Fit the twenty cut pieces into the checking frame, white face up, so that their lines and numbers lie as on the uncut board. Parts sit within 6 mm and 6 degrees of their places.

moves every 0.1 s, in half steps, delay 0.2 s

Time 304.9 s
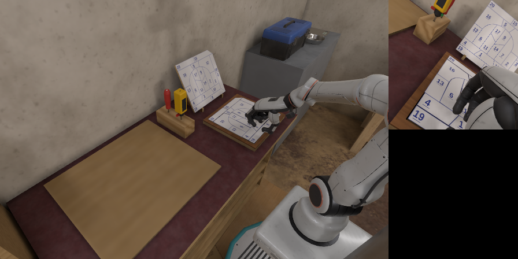C542 R576671444495600502424495565014t525542654i525592656m509562605r486557594l470556585e611565331

R451424518498500498500t497486518i498515520
R459436515498500498500t502489516i499510515
R469454512t502495508i500504506
R481474507
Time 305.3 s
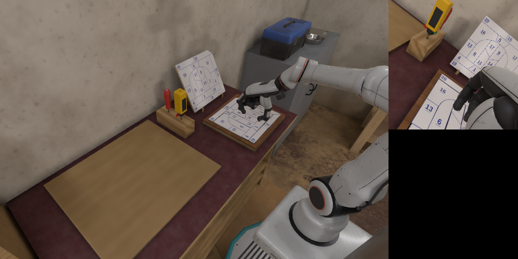C542 R565654447499600501424498565039t520525668i521610672m509562606r486557594l470556585e613566331

Rt501499501
R498498500
Rt499498500
Rt498499500
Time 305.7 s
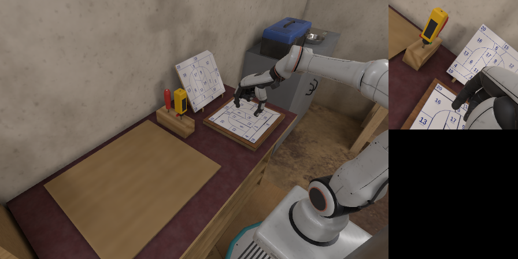C542 R561648449500600501424499565046t523520676i521614678m509562606r486557594l470556585e614565332

hold
hold
hold
hold
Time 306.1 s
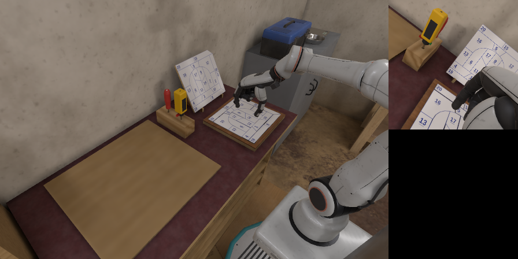C542 R561648449499600501424499565048t522518677i521614678m509562606r486557594l470556585e614565332

hold
hold
hold
hold
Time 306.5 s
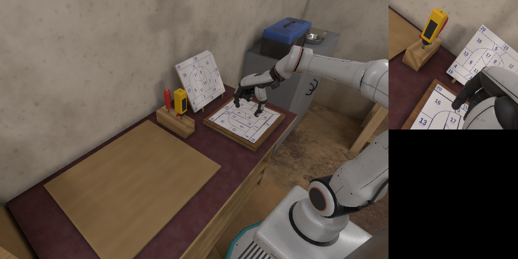C542 R561648449499600501424499565049t522518677i521614678m509562606r486557594l470556585e614565332

done
